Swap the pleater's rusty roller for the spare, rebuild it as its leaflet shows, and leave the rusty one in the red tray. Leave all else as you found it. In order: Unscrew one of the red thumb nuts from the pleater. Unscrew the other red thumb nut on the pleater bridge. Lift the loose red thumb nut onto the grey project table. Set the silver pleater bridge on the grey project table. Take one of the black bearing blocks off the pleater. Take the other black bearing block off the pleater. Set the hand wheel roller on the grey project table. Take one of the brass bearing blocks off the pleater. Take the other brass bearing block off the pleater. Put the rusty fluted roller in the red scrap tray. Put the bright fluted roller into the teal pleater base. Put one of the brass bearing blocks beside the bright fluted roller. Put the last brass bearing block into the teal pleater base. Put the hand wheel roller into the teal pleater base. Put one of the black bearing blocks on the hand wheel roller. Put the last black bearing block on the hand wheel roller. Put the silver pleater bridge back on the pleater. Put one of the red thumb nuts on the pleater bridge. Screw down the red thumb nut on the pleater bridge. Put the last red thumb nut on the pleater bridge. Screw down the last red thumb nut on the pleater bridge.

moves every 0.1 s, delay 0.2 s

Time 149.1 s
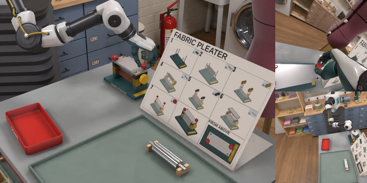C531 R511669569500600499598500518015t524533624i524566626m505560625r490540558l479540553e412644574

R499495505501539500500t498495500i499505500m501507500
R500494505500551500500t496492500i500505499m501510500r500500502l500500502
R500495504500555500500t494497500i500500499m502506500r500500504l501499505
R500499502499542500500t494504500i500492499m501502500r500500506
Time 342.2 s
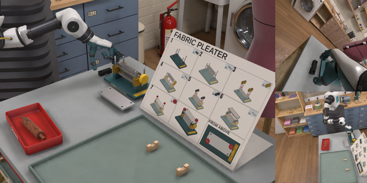C531 R472687602512598485588496547070t515504624i524589625m507589626r490540566l479539559e368654595

R500508501t500513500i500488500m500488500
R500502501i500488500m500488500
Rt500509500i500497500m500496499
Rt501521497i499492499m499494498r500500497l500500498
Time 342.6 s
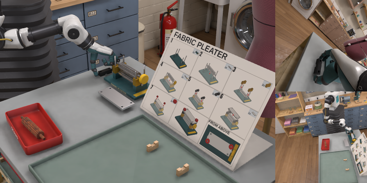C531 R472694602511598485590496544057t515511624i524583626m507583626r490540566l479539559e367655598

Rt503533492i498485498m499489496l501500497
Rt504532491i498480497m499488496r500500497
Rt504529492i498474496m500490498r500500497l501501498
Rt504523494i498477497m500496500r500500497l500500498
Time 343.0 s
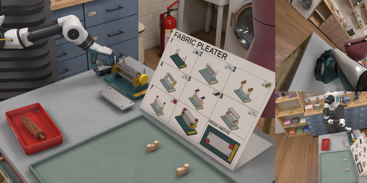C531 R472694602511598485590496544044t514520624i524584625m506572623r490540564l479539557e367655598

Rt504516497i497480498m500502502r500500497l500500498
Rt505510498i497483498m500506502r500500497l500500498
R500498501t504505499i498487499m500508502l500501498
R500490501t503504500i498488500m501507502r500501497l500501498
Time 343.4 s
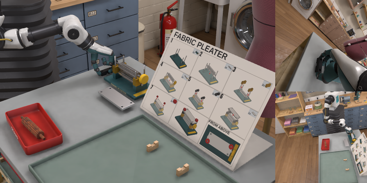C531 R472694602511598485590496544039t513521624i525586626m506565622r490540560l479540555e367655598

R501480501t502504500i499490500m501505501r500501498
R502467501t501505500r499502499l500501499
R503458499t501511499i499489499m500499500
R507453495t501518497i499486498m499496499
